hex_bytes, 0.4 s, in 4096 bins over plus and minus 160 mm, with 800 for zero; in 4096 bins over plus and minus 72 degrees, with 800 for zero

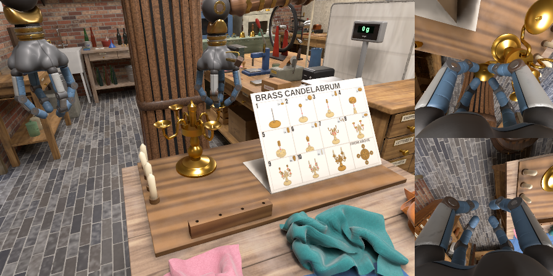R -431 230 688, 0 100 0, 81 0 -58, 40, tips 0 -30 179, 30 0 179, 0 30 179, -30 0 179. L 26 283 859, 0 100 0, -22 0 -98, 33, tips 0 26 177, 28 0 178, 0 -26 177, -28 2 177. Base. Camera 515, -2 44 90, 100 4 0

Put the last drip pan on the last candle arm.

800800800800800800CB3800800800800800800800800800800800800801808865800800800E82800800800813801806800800800800800800800800800
